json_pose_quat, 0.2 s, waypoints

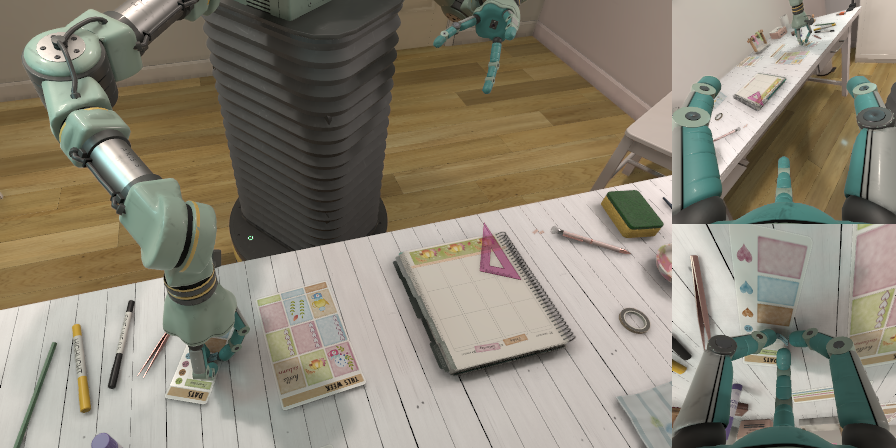R 407 -662 18, 9 -11 -99, 99 15 7, 16, tips 0 -19 145, 13 8 144, -13 7 144. L 428 50 201, 16 -94 -29, -97 -20 12, 142, tips 0 82 147, 71 -41 147, -71 -41 147. Camera 721 -786 632, -41 53 -74, 79 62 1
{"right": {"position": [0.407, -0.662, 0.018], "rotation": [0.069, 0.652, 0.755, -0.013], "gripper": 0.016, "thumb": [0.000, -0.019, 0.145], "index": [0.013, 0.008, 0.144], "middle": [-0.013, 0.007, 0.144]}, "left": {"position": [0.428, 0.050, 0.201], "rotation": [0.413, 0.644, -0.479, 0.430], "gripper": 0.142, "thumb": [0.000, 0.082, 0.147], "index": [0.071, -0.041, 0.147], "middle": [-0.071, -0.041, 0.147]}}

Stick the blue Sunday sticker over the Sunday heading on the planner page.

{"right": {"position": [0.407, -0.663, 0.023], "rotation": [0.070, 0.652, 0.755, -0.013], "thumb": [0.000, -0.018, 0.144]}, "left": {"rotation": [0.413, 0.644, -0.479, 0.431]}}
